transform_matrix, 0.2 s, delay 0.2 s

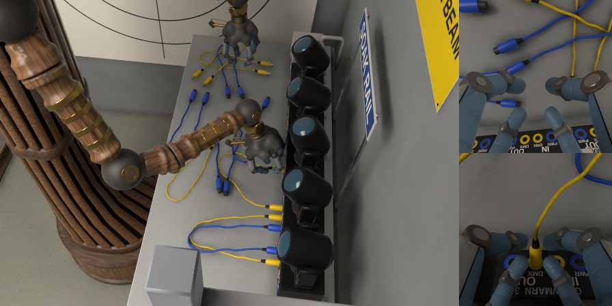R 698 -91 90, 34 -1 -94, 67 70 23, 32, tips 0 -27 177, 26 1 177, 5 24 176, -23 -5 176. L 545 353 158, 9 -2 -100, -58 82 -7, 43, tips 0 32 179, 31 0 178, 0 -31 178, -31 0 179. Base. Camera 631 -955 1391, -5 57 -82, 99 12 2
right matrix: -0.655 0.674 0.341 0.698 0.714 0.701 -0.014 -0.091 -0.248 0.235 -0.940 0.090; gripper: 0.032; thumb: 0.000 -0.027 0.177; index: 0.026 0.001 0.177; middle: 0.005 0.024 0.176; ring: -0.023 -0.005 0.176
left matrix: -0.813 -0.575 0.088 0.545 -0.579 0.815 -0.021 0.353 -0.060 -0.068 -0.996 0.158; gripper: 0.043; thumb: 0.000 0.032 0.179; index: 0.031 0.000 0.178; middle: 0.000 -0.031 0.178; ring: -0.031 0.000 0.179
base: 0.000 0.000 0.000

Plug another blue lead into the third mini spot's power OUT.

right matrix: -0.568 0.761 0.313 0.652 0.792 0.609 -0.046 -0.095 -0.226 0.222 -0.949 0.127; gripper: 0.033; thumb: 0.000 -0.026 0.178; index: 0.027 0.000 0.178; middle: 0.001 0.026 0.179; ring: -0.026 -0.001 0.178
left matrix: -0.813 -0.575 0.089 0.545 -0.579 0.815 -0.020 0.352 -0.061 -0.067 -0.996 0.158; index: 0.032 0.000 0.179; middle: 0.000 -0.032 0.179; ring: -0.032 0.000 0.179
